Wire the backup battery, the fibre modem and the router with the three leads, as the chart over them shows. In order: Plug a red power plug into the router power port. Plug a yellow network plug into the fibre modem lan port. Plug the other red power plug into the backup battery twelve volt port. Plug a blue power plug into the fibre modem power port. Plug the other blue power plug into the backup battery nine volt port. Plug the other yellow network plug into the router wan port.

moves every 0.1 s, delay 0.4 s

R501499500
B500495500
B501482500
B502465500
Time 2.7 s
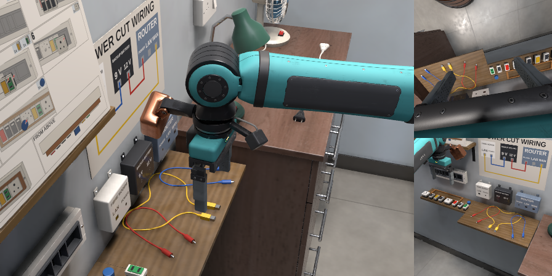C535 R499654429500600500463500407110

B503453500
B503451500
B503460500
B502476500
hold
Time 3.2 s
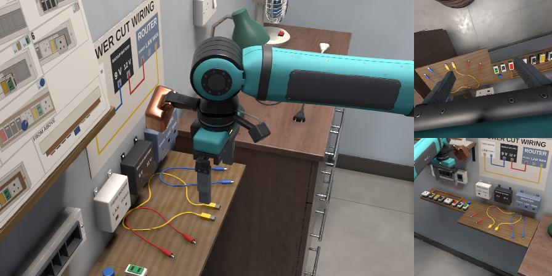C535 R502655438500600500464500407110

hold
hold
hold
R500501501500500501500
R491512501501502504500
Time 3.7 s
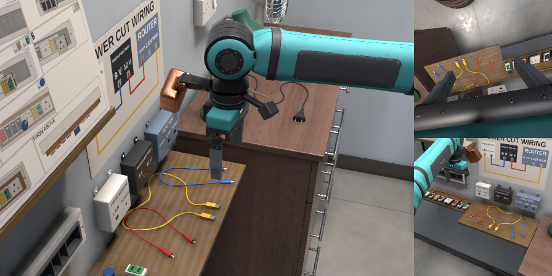C535 R506654451500600500463500407110

R481526501503504507500
R467543502505506512500
R458554503507508515500
R452561504508509518500
R451563504509509518500
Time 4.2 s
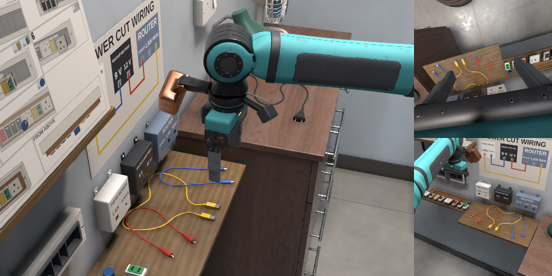C535 R505656451498600501463500407110

R453560503509508518500
R458554503509507516500
R466543502507506514500
R475533502506505510500
R486519501
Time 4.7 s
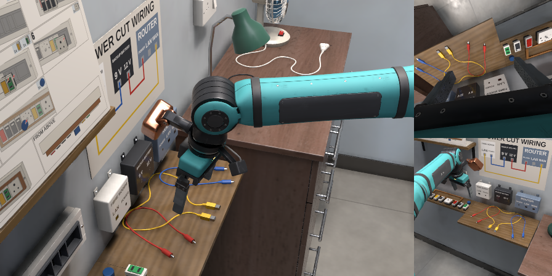C535 R486680452478597512452500412110

R494508501502501503500
hold
hold
R501499500500500501500
hold
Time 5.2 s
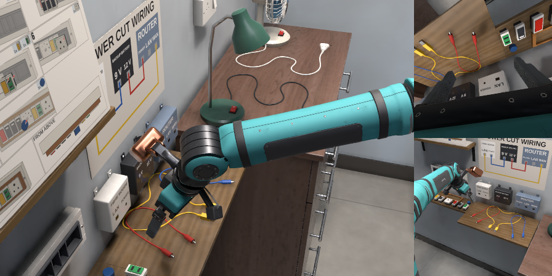C535 R475695453466591523446500416110

hold
hold
hold
R501498501
R502497501
hold
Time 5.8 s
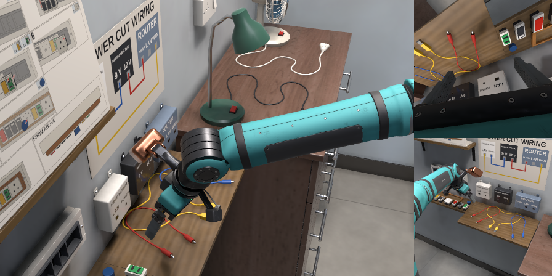C535 R474696453464591523446500416110

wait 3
R501511502500502499460
R501524503499503499460
R501539505499504498460
R501544507498505498460
R501546509499505498469
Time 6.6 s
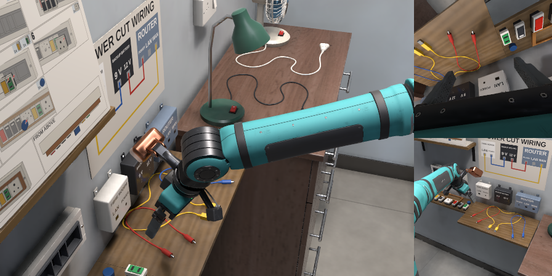C535 R474695453464591523446500416110

R501546510498505498500
R500547511499505499500
R500545512499505499500
R500536510499504499500
R501526507
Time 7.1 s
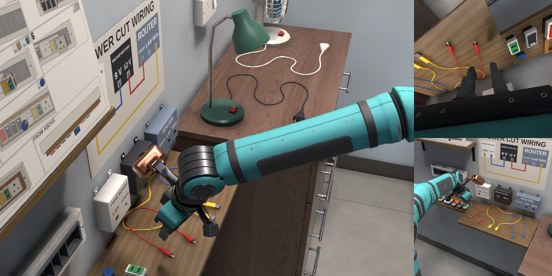C535 R474710455468592523441500419026

R500516504
R501510502499501499489
R501506501495508495500
R501503501490516490500
R501502501482526484500
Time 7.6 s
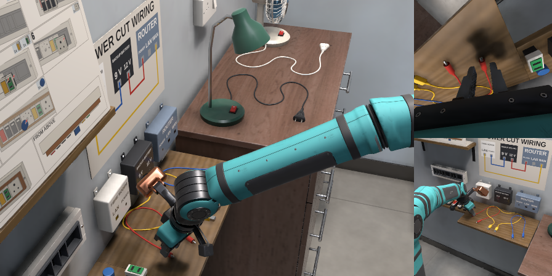C535 R474726459471593524436500423026

R501501500475533481500
R502500499469537480500
R502498499465537482500
R502496500465531485500
R501496500467524489500
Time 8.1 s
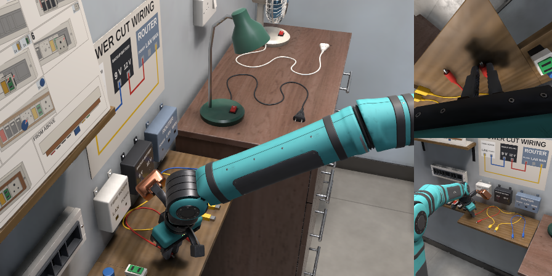C535 R474731460483597518425499433015

R500496500477514493500
R500499500487507497500
hold
hold
hold
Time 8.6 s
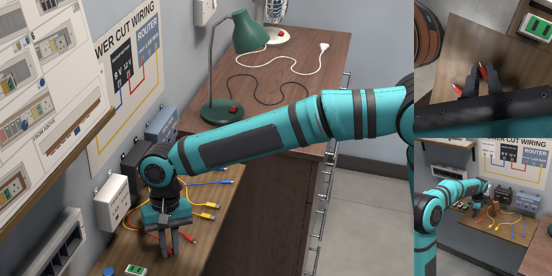C535 R474731460506596474403499476015

hold
hold
R501499500500500500511
hold
hold
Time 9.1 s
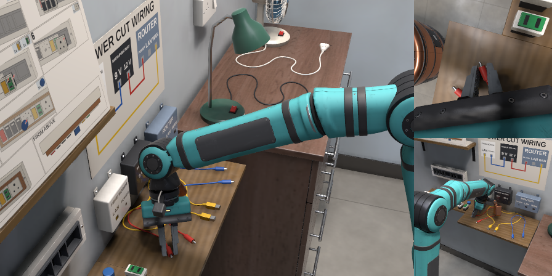C535 R474731460506593463402500482015

hold
hold
R501498503502500500500
R502498505504500501500
R502498505
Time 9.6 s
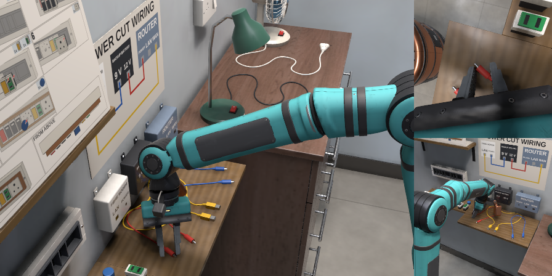C535 R474731460507593463402500482026

R502499503
hold
hold
hold
hold
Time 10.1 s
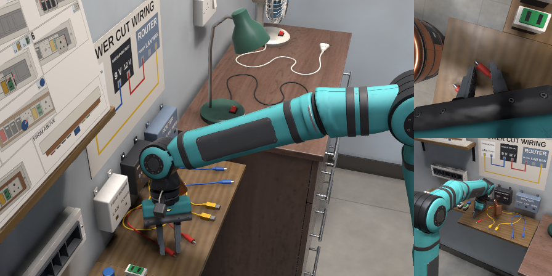C535 R474731461506594466402500482026

R501498500500500500489
hold
hold
hold
hold
hold
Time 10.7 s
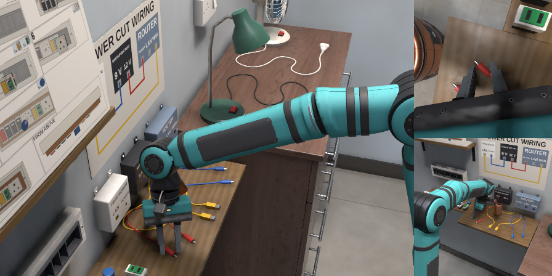C535 R474731461506594466402500482026

hold
hold
hold
hold
hold
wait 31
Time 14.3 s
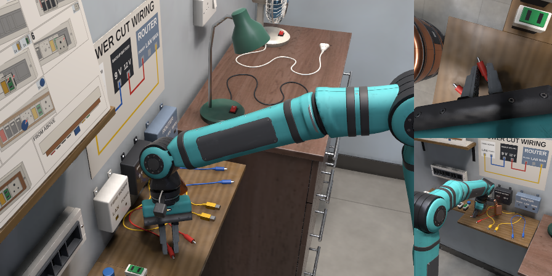C535 R474731461506594466402500482015

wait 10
R501499500500500500492
R501499500500500500492
R501499500500500500494
R501499500500500500494
R503493500500500500495
R507481498
R510465501500504500500
R510451509500512500500
R507446523500523500500
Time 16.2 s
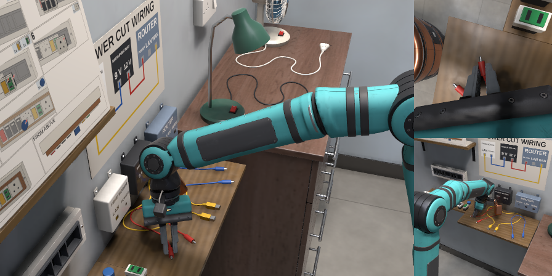C535 R474731461506594466402500482011

R503448538500536500500
R501456550499545500500
R501465556499551500500
R502472558500553500500
R502476558500553500500
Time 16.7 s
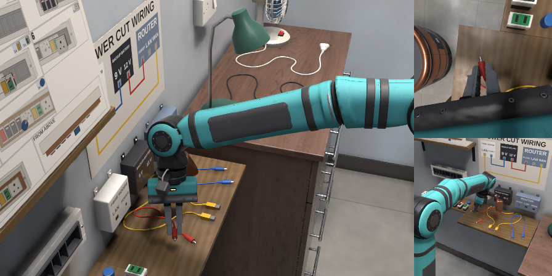C535 R477715465501594466400500498011

R502480559501553501500
R502485560501553501500
R503492561501553501500
R504499561500554500500
R504506560500552500500
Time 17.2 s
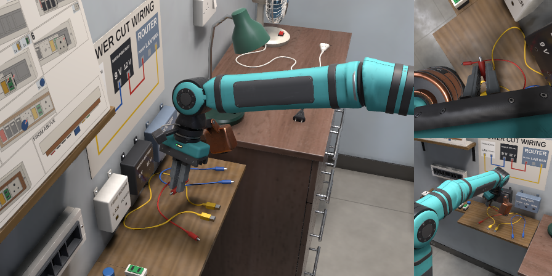C535 R478703485480594471420501559011

R505512555501549500500
R505516548501542500500
R504516538501534500500
R503512527501523500500
R502507515501513500500
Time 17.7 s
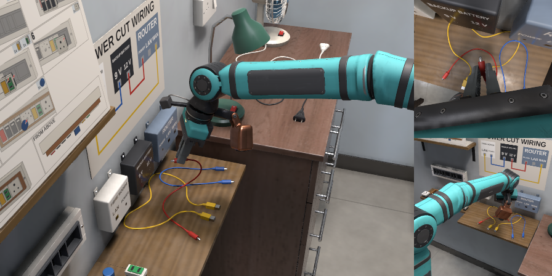C535 R479700513465594496491501600011

hold
hold
hold
hold
hold
